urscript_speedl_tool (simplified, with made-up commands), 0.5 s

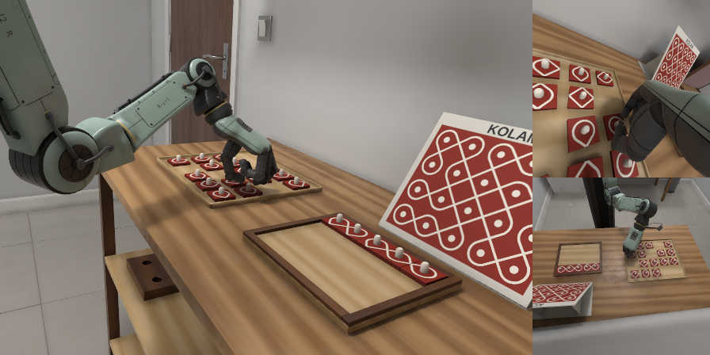R -19 315 891, 0 100 0, 99 0 -14, 6, tips 22 38 128, 24 74 131, 8 52 90, -13 49 80. Base. Camera 340, 2 31 95, 100 -7 0

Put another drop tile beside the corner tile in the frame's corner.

speedl(in_tool([0.002, 0.001, 0.027, -0.01, 0.01, 0.00]), a=5)
rq_move(241)
set_thumb([0.000, 0.000, 0.000])
set_index([0.000, 0.000, 0.000])
set_middle([0.000, 0.000, 0.000])
set_ring([0.000, 0.000, 0.000])
set_base([0.000, 0.000, 0.000])
